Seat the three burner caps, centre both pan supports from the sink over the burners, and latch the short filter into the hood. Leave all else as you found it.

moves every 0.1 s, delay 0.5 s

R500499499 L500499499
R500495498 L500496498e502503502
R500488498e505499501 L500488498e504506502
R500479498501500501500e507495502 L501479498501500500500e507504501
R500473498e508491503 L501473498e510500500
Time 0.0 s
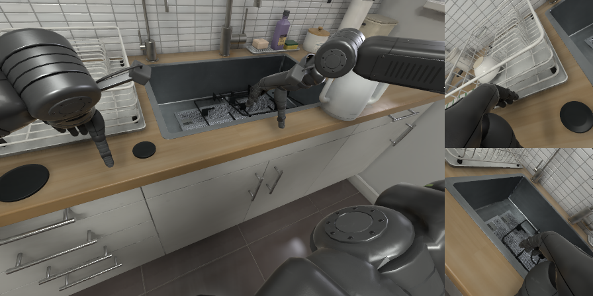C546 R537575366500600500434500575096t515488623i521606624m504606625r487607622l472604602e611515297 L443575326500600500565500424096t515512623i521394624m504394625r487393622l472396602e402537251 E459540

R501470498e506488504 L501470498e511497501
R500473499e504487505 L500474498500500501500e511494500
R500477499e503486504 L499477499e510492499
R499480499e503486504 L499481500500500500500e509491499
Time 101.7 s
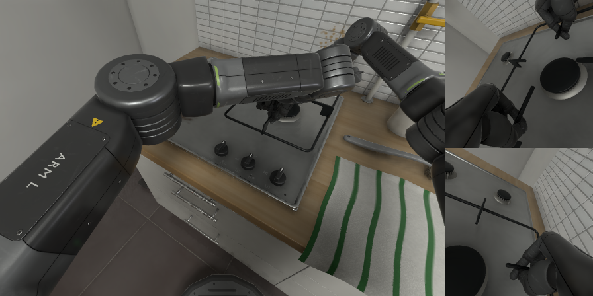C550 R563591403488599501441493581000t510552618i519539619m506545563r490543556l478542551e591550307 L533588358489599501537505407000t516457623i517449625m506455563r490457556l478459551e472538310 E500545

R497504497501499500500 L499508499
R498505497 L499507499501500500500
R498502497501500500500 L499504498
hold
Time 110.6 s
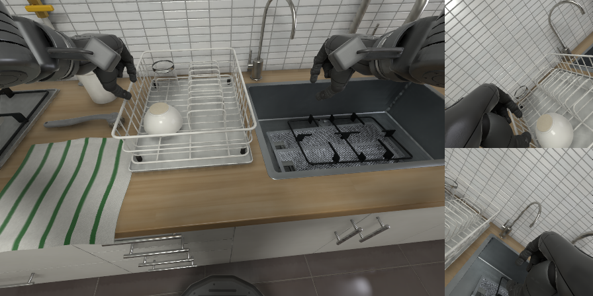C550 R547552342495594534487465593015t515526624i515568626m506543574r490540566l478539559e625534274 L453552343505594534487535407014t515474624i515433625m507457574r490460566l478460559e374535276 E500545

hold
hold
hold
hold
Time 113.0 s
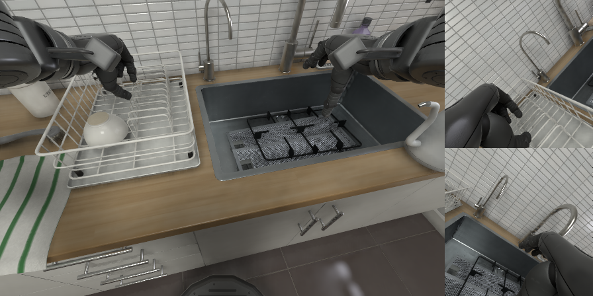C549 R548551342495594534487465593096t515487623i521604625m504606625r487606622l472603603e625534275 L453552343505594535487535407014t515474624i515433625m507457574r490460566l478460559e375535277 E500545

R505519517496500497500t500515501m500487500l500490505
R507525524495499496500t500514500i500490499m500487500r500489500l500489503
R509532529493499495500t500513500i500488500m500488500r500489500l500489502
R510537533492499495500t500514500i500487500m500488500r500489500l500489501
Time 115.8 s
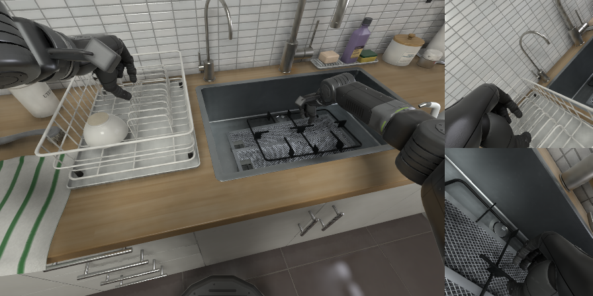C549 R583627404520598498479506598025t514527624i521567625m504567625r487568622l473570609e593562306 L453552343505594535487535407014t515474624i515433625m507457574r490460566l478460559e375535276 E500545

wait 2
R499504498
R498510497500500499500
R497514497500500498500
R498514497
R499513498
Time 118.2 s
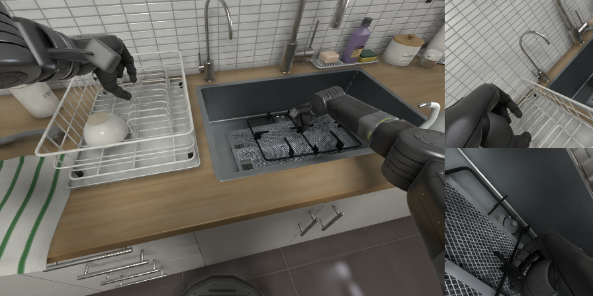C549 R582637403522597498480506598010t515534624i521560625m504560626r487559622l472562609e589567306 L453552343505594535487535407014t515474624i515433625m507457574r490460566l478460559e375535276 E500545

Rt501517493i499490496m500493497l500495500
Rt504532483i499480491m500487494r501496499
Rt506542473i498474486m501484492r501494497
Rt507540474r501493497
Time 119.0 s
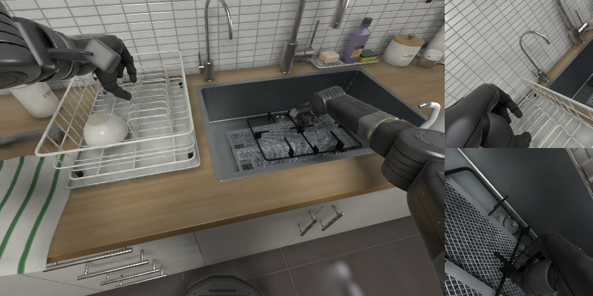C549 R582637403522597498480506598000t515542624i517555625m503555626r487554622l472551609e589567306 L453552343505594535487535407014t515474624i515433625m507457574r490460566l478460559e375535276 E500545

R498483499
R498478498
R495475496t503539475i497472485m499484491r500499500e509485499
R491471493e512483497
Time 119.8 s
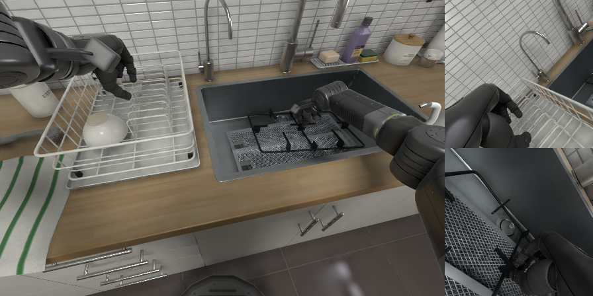C550 R582632402522597498480507598000t518543623i522555626m506555626r488551620l473549609e591565305 L453552342505594535487535407014t515474624i515433625m507457574r490460566l478460559e375535275 E500545

R472451482502500501500i498471484r500502501e510478495
R472449481502500501500t502538475r500499500e507477496
R473448481501499501500e505477496
R477447482501498501500e504477496
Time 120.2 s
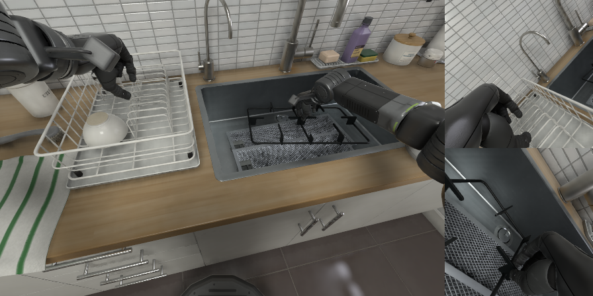C550 R577622399522598500479505598000t517543623i521556626m501553625r488549619l473549609e598557303 L453551342505594535487535407014t515474624i515433625m507457574r490460566l478460559e375535276 E500545

R483446481501497501500e505478495
R488444481500495501500e506476492
R492443481500493500500t501538476i498470484r500499500
R493443480500493500500
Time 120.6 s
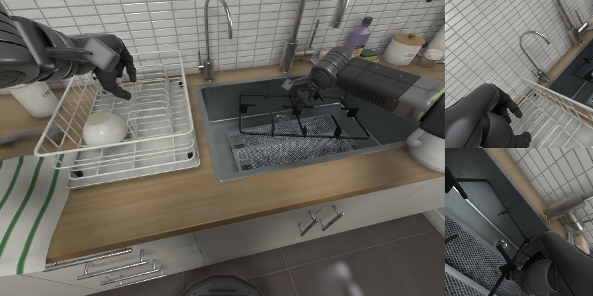C550 R565601392521598503479501598000t518543623i521556626m501552625r488548619l473549609e603548301 L453552342505594535487535407014t515474624i515433625m507457574r490460566l478460559e375535276 E500545

R491448477500492500500
R488451473500491500500t500537476i498470483r500498499
R484457467500490500500e505481490
R479464461499489500500
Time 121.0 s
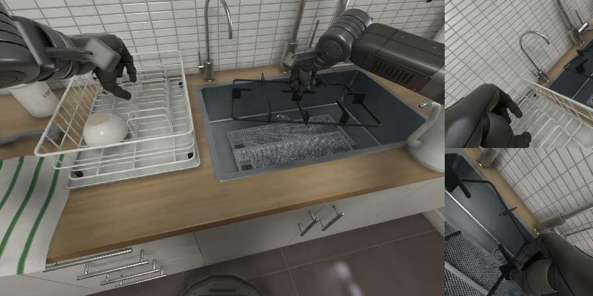C550 R559583385520598505475500597000t518543623i521556626m501552625r488548619l473549609e606539298 L453552342505594535487535407014t515474624i515433625m507457574r490460566l478460559e375535276 E500545

R476469456499488500500
R474471454500487501500t499537476
R475474456500487501500
R477476459499488500500
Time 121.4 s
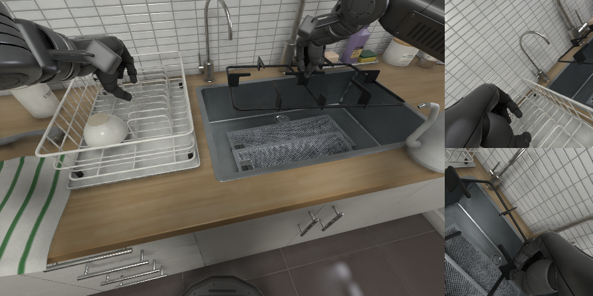C549 R555563377520598508464499593000t518543623i521556626m501552625r488547619l473549609e608532295 L453552343505594535487535407014t515474624i515433625m507457574r490460566l478460559e375535276 E500545

R479479464499490500500e500488495
R482482470499492500500t498538476m504485491
R486485476500493500500
R489487480500494500500
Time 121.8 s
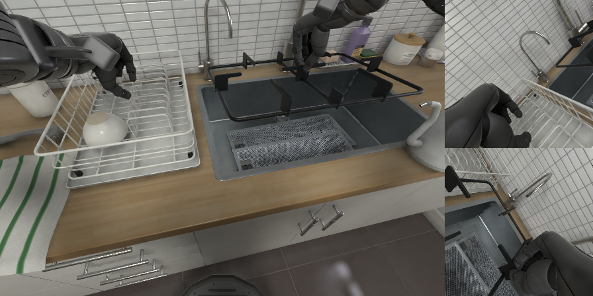C550 R545549358518598512447499585000t517543623i521556626m501552625r488546619l473549609e611526290 L453551342505594535487535407014t515474624i515433625m507457574r490460566l478460559e375535276 E500545

R493490487i498470483m502487492
hold
R499497498
Rt498537476m504484490
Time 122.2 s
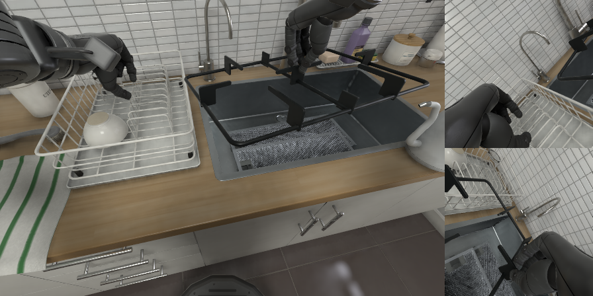C549 R537542344516598513436500577000t517543623i521556626m503552625r488546619l473549609e611522288 L453551343505594535487535407014t515474624i515433625m507457574r490460566l478460559e375535276 E500545

hold
Rt497537477m503485491
Rm501487492
R500497497m500488493
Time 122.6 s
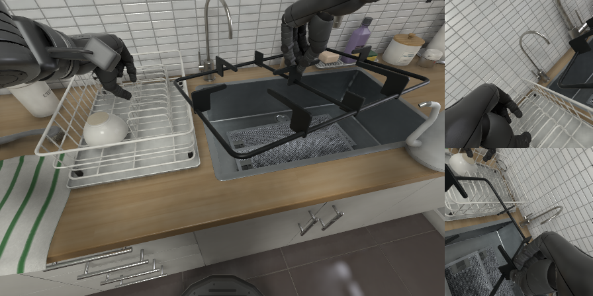C549 R534540340516598514433500574000t517543623i521556626m501552625r488547619l473549609e611520288 L453551343505594535487535407014t515474624i515433625m507457574r490460566l478460559e375535276 E500545

R500497497500499501500m498489494
hold
R500496499500500500500m501486492r501497499
R500496499
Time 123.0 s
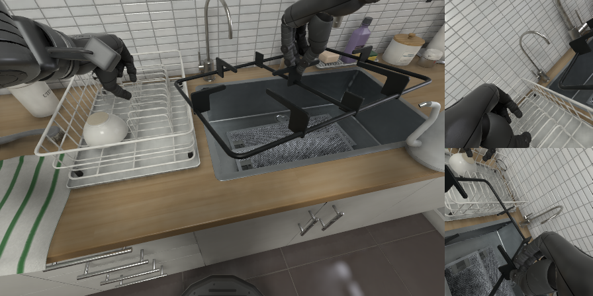C550 R534540340516598514433500574000t517543623i521556626m505553626r488547619l473549609e611520288 L453551343505594535487535407014t515474624i515433625m507457574r490460566l478460559e375535276 E500545

hold
Rm500487493r501496498 B499504501
B498511503
Rm498488494 B496520506
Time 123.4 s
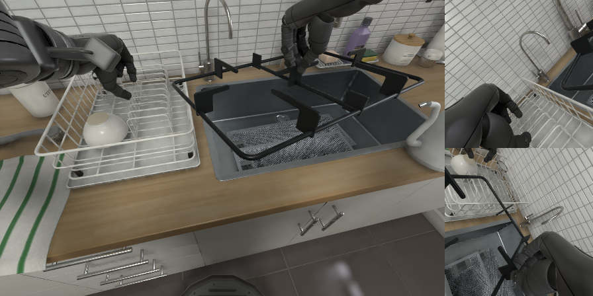C549 R534540340515598514432500574000t515542623i521555626m503553626r488548620l473549609e611521288 L453551343505594535487535407014t515474624i515433625m507457574r490460566l478460559e375535276 E500545

Ri498471484m497489495 B495528508
B493536511
Rm500486492 B492543512
B491549514
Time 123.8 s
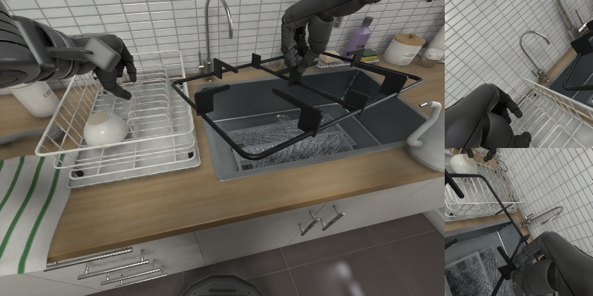C550 R534540340515598514433500574000t516542623i521555626m508553626r488548620l473549609e611521288 L452551343504594535487535407014t515474624i515433625m507457574r490460566l478460559e374535276 E500545

B490555516
B489560518
B488564518
B487566519
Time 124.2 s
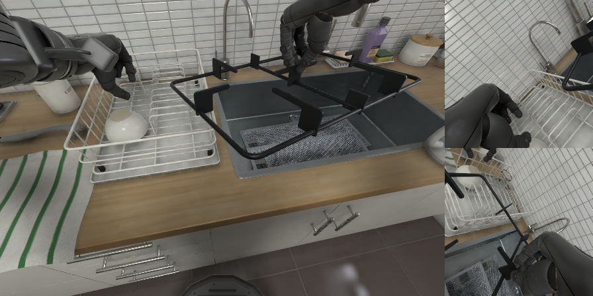C550 R533540340515598514433500574000t515542623i521555626m505554626r488548620l473549609e613520288 L452551342505594535487535407014t515474624i515433625m507457574r490460566l478460559e376535276 E500545

B486569520
Rm500487493r501495497 B487569520
B487570520
B487568520
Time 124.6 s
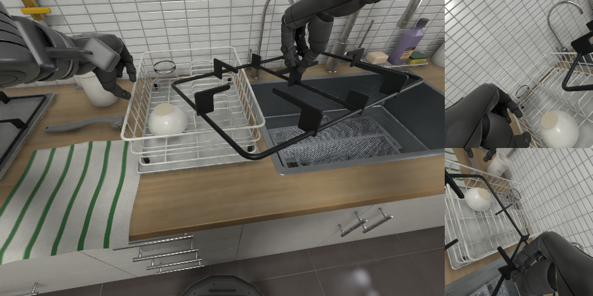C550 R534540340515598514433500574000t515542623i521555626m505553626r488548620l473549609e614521287 L452551342505594535487535407014t515474624i515433625m507457574r490460566l478460559e378535277 E500545

Rm498488494 B487565519
B488562518
B489558516
Rt499537478m499487493 B490554515
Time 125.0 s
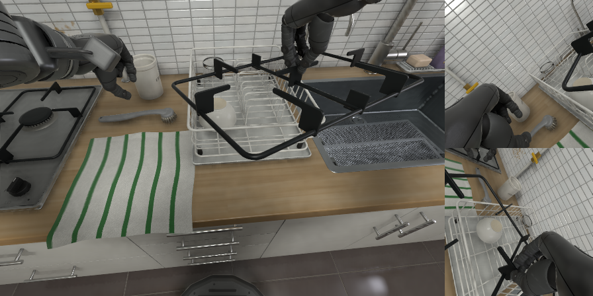C549 R534540340515598514433500574000t515542623i521555626m507553626r488548620l473549609e615521287 L453551342505594535487535407014t515474624i515433625m507457574r490460566l478460559e379535278 E500545

B491547514
B492540512
B494533510
B495526507
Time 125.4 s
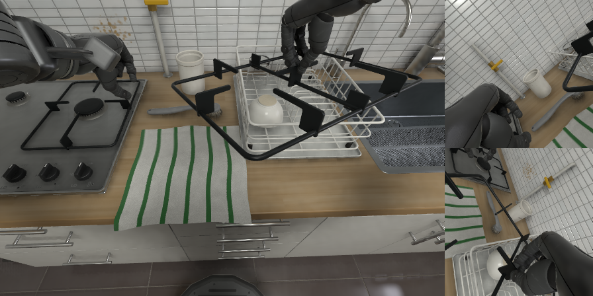C550 R534540340516598514433500574000t515542623i521555626m506554626r489548620l473549609e612521288 L453552343505594535487535407014t515474624i515433625m507457574r490460566l478460559e376535276 E500545

B497518505
B498509502
B500505501
B502507502
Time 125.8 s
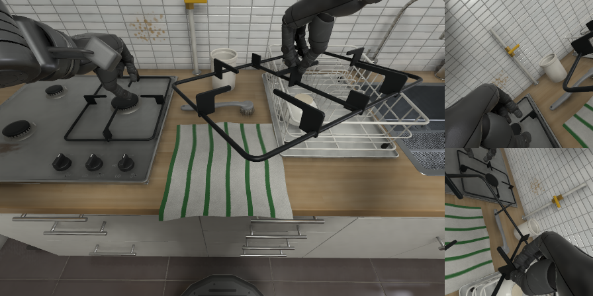C549 R534540340516598514433500574000t515542624i521555626m506553626r489548620l473549609e614521288 L453552343505594535487535407014t515474624i515433625m507457574r490460566l478460559e378535277 E500545

B504515505
B506524507
B508533509
B509541511
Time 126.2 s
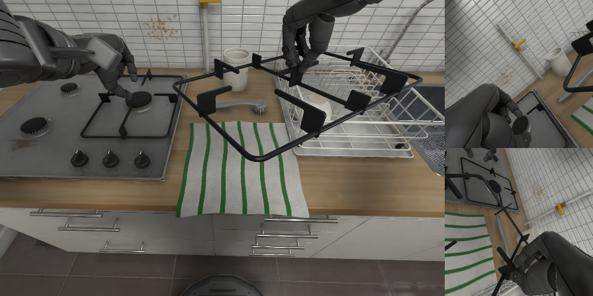C549 R535540340516598514433500574000t515542624i521555626m506553626r489548620l473549609e613521288 L453552343505594535487535407014t515474624i515433625m507457574r490460566l478460559e376535277 E500545

B510547513
B511553515
B513558516
B514562517
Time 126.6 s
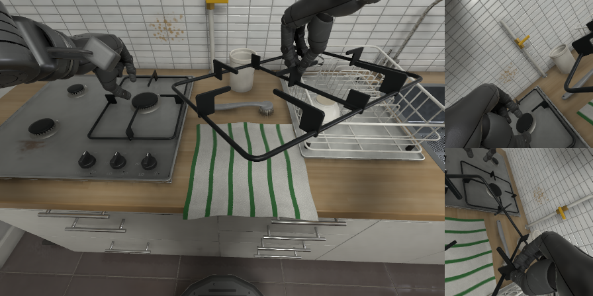C549 R533540340515598514433500574000t515542624i521555626m506553626r489548620l473549609e611521287 L452551343504594535487535407014t515474624i515433625m507457574r490460566l478460559e375535276 E500545

Rr501494496 B514565518
B514568520
B515570520
B515569519
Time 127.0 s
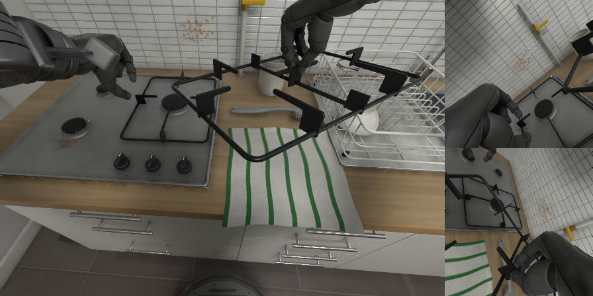C549 R534540340515598514433500574000t515542624i521555626m506553626r489548620l473549609e614521287 L452551343505594535487535407014t515474624i515433625m507457574r490460566l478460559e377535276 E500545

B515569519
B514566519
B514563518
B513561517
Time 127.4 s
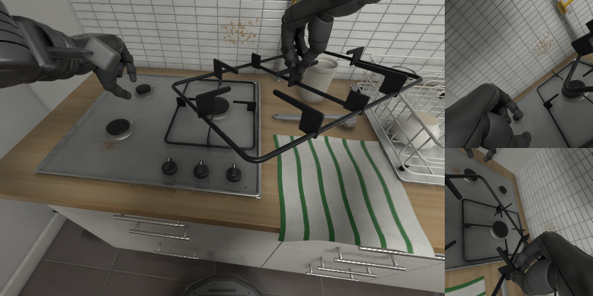C550 R534540340515598514433500574000t515542624i521555626m506553626r489548619l473549609e615521286 L453552343505594535487535407014t515474624i515433625m507457574r490460566l478460559e378535276 E500545

Rt500537478m499487492r500495497 B512555515
B511550514
B510544512
B508536510
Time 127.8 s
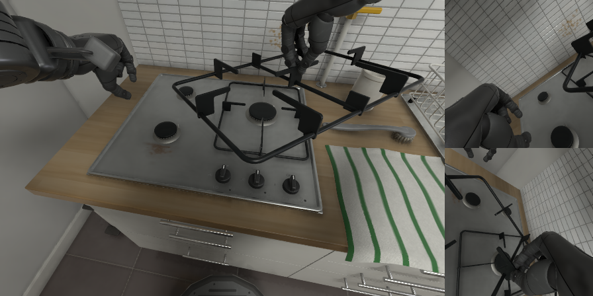C550 R534540340516598514433500574000t515542624i521555626m506553626r489548619l473549609e615521286 L453552342505594535487535407014t515474624i515433625m507457574r490460566l478460559e379535276 E500545

B507528508
B505521506
Ri497473485r501495497 B503513503
hold
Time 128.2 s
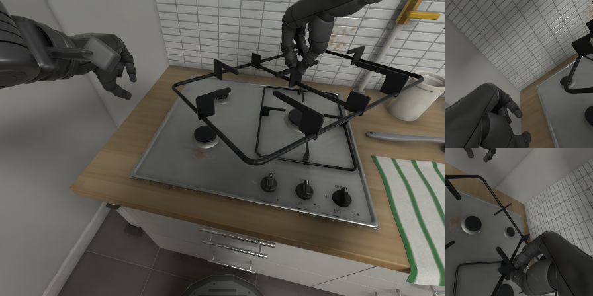C550 R534540340516598514433500574000t516541624i521554626m509553626r488548619l473549609e614521286 L453552342505594535487535407014t515474624i515433625m507457574r490460566l478460559e378535276 E500545

hold
hold
hold
hold
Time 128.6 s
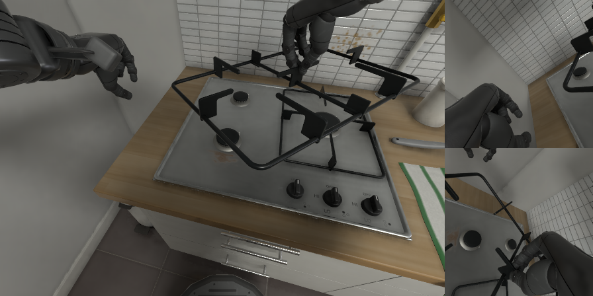C550 R535540340516598514433500574000t516541624i521554625m509553626r488548619l473549609e613521287 L453552342505594535487535407014t515474624i515433625m507457574r490460566l478460559e377535276 E500545

Rm496486492
hold
hold
hold
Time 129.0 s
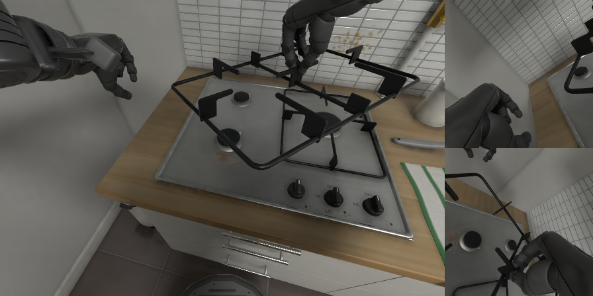C549 R534540340515598514433500574000t516541624i522554626m509553626r489548619l473549609e611521288 L453551343505594535487535407014t515474624i515433625m507457574r490460566l478460559e374535276 E500545

R497500501500498500500
R494503505500496501500
R490506508501493501500
R488508510501491501500
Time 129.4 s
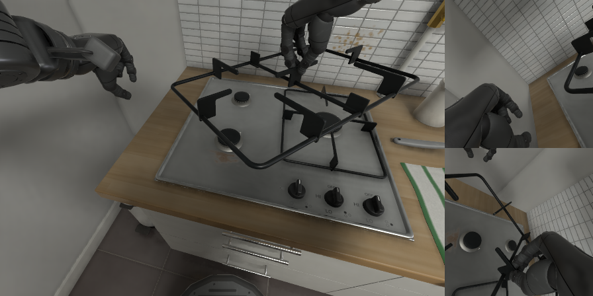C550 R534540340516598514433500574000t516541624i522554626m509553626r489548619l473549609e611521288 L453552343505594535487535407014t515474624i515433625m507457574r490460566l478460559e375535276 E500545

R485511512501489501500t500538477m496485491
R484513515501488501500
R481516518502486502500
R479518520502484502500m498487492
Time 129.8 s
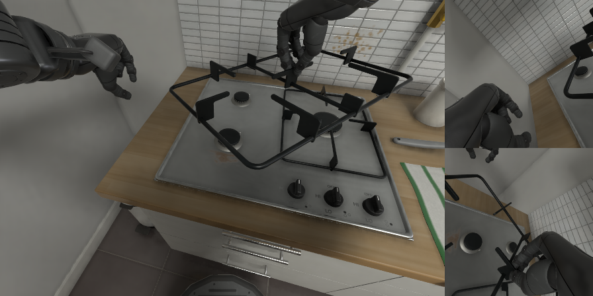C549 R532542342514598515430500571000t517541624i522554626m509553626r489548619l473549609e610521289 L453551343505594535487535407014t515474624i515433625m507457574r490460566l478460559e375535276 E500545

R477520522502483502500
R476521522502482502500
R475522523502481502500
R476523523502482502500e477519518
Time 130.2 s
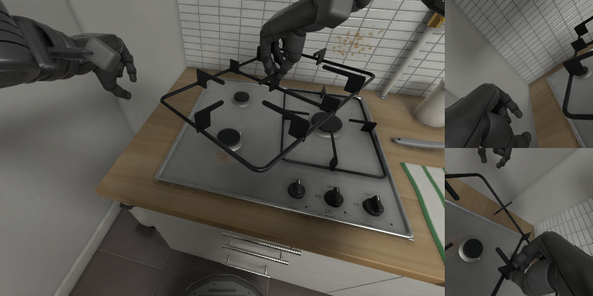C549 R527547347511598517421498561000t516541624i522554626m507553626r489548619l473549609e608526293 L453551343505594535487535407014t515474624i515433625m507457574r490460566l478460559e375535276 E500545

R482524523502484502500e481519514
R489526521502486502500e483520512
R496527519501490502500e488520508
R500526516501494501500e490518506
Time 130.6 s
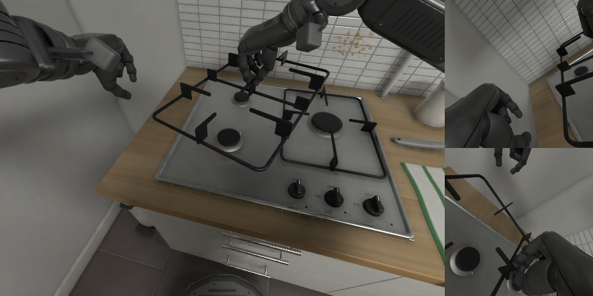C550 R516558358503598522407495537000t516541624i522554626m507553625r489548619l473549609e602533300 L453552342505594535487535407014t515474624i515433625m507457574r490460566l478460559e375535276 E500545

R503524513501496500500e493516504
R504520511501497500500e494513503
R504515509500497501500e495510502
R503510506500498501500e495508502
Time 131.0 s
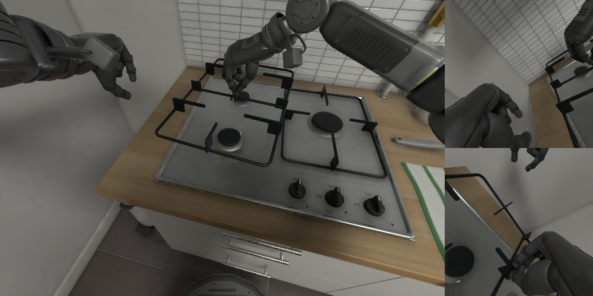C550 R509569367496597524402492516000t516541624i522554626m507553625r489548619l473549609e594541306 L453551342505594535487535407014t515474624i515433625m507457574r490460566l478460559e375535276 E500545

R502504503e497504501
Re498501501
hold
hold
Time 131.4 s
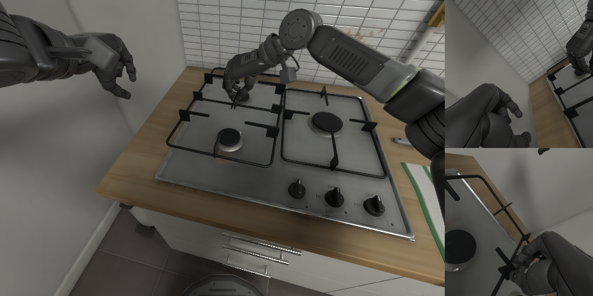C550 R510580374494597524401491510000t516541624i522554626m507553625r489548619l473549609e590549308 L453551342505594535487535407014t515474624i515433625m507457574r490460566l478460559e375535276 E500545

hold
hold
hold
hold
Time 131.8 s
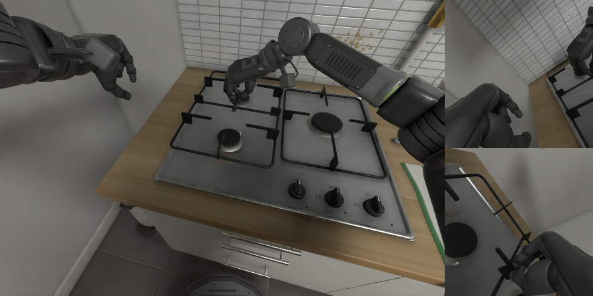C550 R510583375493597524401491509000t516541624i522554626m507553625r489548619l473549609e589551308 L453552342505594535487535407014t515474624i515433625m507457574r490460566l478460559e375535276 E500545

Rt501537478m498487493r501494496
R502496498
Rm500489495
Rm503496499r500495497
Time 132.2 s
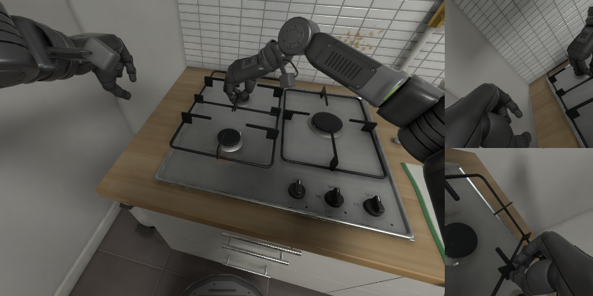C550 R510583375493597524401491509000t516541624i522554626m507553625r489548619l473549609e589551308 L453551342505594535487535407014t515474624i515433625m507457574r490460566l478460559e375535276 E500545

hold
Rt499538478m501492496r500497498
R500499499500499500500t499537478m501491495r501496497
R500504500499497499500t500537478m501490494r500503502
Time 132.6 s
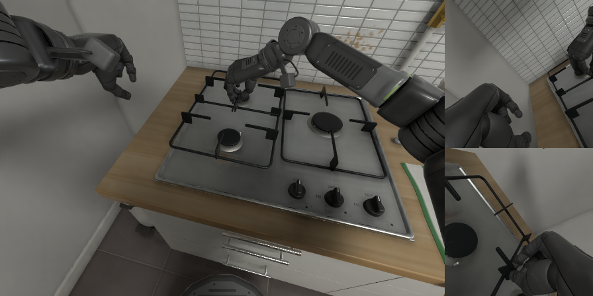C550 R510583375493597524401491509000t517541624i522554626m501552625r489547618l473549609e590551308 L453551342505594535487535407014t515474624i515433625m507457574r490460566l478460559e375535276 E500545

R500508500498496499500m500488493r499505503
R500510500499496499500
R500509500499497499500
R501508499499498499500
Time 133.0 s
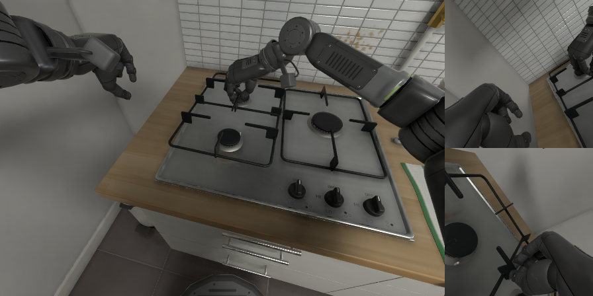C550 R510583375493597524401491509000t517542624i522555626m504553626r489544616l473549609e590551308 L453551342505594535487535407014t515474624i515433625m507457574r490460566l478460559e375535276 E500545

R501506499m503488494r500500501
R501505499
R501505499
R501507498m502487493
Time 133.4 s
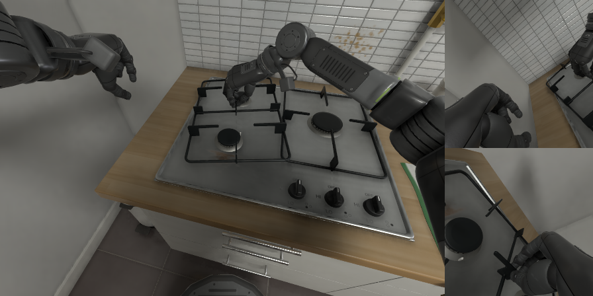C550 R510587376493597522400492504000t515542624i522554626m502555627r489548618l473549609e588553309 L453551342505594535487535407014t515474624i515433625m507457574r490460566l478460559e375535276 E500545

R501508498499499499500
hold
hold
hold
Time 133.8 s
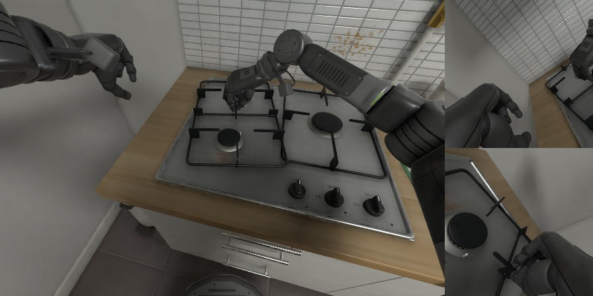C550 R510591376493597522400493503000t515542624i522554626m503555626r489546618l473549609e587555309 L453551342505594535487535407014t515474624i515433625m507457574r490460566l478460559e375535276 E500545

hold
R501510498t502529485i497479489m502490495r500502501
Rt500510496i499492497m501496498r500501500
Rt500499500i500501500m500501500r500501500
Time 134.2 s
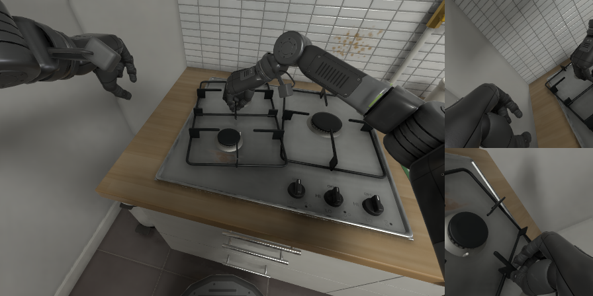C549 R510592377493597522400492502000t515542624i522554626m503555626r489545618l473549609e586556310 L453552343505594535487535407014t515474624i515433625m507457574r490460566l478460559e375535277 E500545

Rt500499500i500502500r500502501l500502500
Rt500499500i500502500m499502500r500504501l500503500
Rt500499500i500502500m499502500l500504500
R501507498t500495500i500506500m500506500r499510504l500506500
Rt500487500i499510500m501510500r498524506l500514500
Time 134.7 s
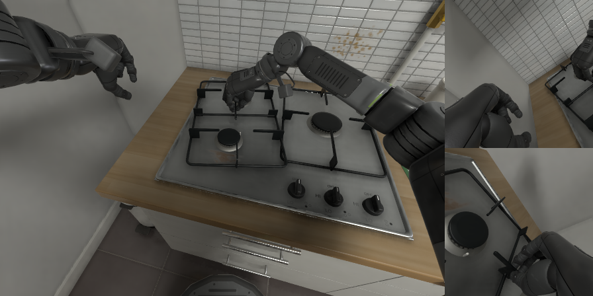C549 R510592377493597522400492502000t515541624i522554626m504555626r489544617l473549609e586556310 L453552343505594535487535407014t515474624i515433625m507457574r490460566l478460559e375535277 E500545

R501506498i499510500m501510500r498527507l500515500
Rr498528508l500512500
Rt500497500r499524506l500507500
Rm501499499r499525506l500503500
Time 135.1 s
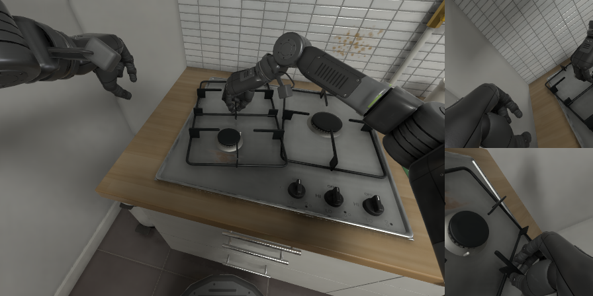C549 R510592377493597522400493502004t515538624i522557626m502557626r489543614l473553609e586556310 L453552343505594535487535407014t515474624i515433625m507457574r490460566l478460559e375535276 E500545

R499504498i500498499r499525505
R499498498m501497498r498525505e499494501
R499490498i499495499m501495498r498525505
R500482499r499505502
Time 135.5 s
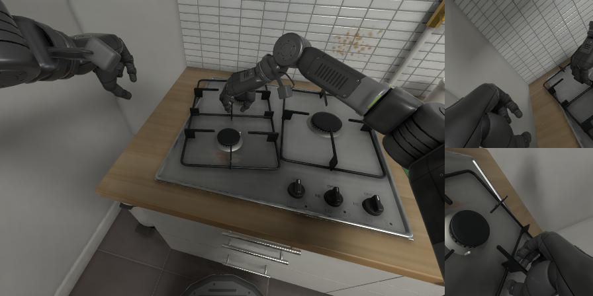C549 R510593377493597522400493502028t515526624i521569626m503569626r488559617l473568609e586556310 L453551343505594535487535407014t515474624i515433625m507457574r490460566l478460559e375535277 E500545

R501473498i500496499m500497499r500488500
R501466498i500499499m499500500r501485499
R501460498i500501500m499501501r501488498
R502455498500502500500i500502501r501494499
